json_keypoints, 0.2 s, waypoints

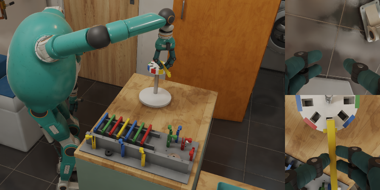R 537 -361 1144, 5 1 -100, 99 9 5, 4, tips 0 -11 145, 12 11 146, -12 11 146. L 67 331 372, -7 -6 -100, -36 -93 8, 30, tips 0 24 146, 12 -23 147, -12 -23 147. Base. Camera 174 -1514 1829, 18 79 -58, 98 -19 5
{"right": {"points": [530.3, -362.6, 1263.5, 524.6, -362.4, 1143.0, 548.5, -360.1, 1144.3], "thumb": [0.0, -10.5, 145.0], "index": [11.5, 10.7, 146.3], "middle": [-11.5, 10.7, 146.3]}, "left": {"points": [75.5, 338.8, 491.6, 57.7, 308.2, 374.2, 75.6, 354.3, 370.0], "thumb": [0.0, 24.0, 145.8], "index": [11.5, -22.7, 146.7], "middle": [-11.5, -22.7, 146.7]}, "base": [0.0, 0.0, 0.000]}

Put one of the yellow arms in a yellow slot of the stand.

{"right": {"points": [530.2, -362.5, 1260.5, 526.6, -362.2, 1140.2, 546.5, -360.3, 1141.2], "thumb": [0.0, 9.4, 134.4], "index": [11.5, -5.4, 139.4], "middle": [-11.5, -5.4, 139.4]}, "left": {"points": [75.4, 338.8, 491.5, 57.5, 307.9, 374.2, 75.7, 354.7, 370.0], "index": [11.5, -22.6, 147.0], "middle": [-11.5, -22.6, 147.0]}, "base": [-0.2, -0.2, 0.000]}
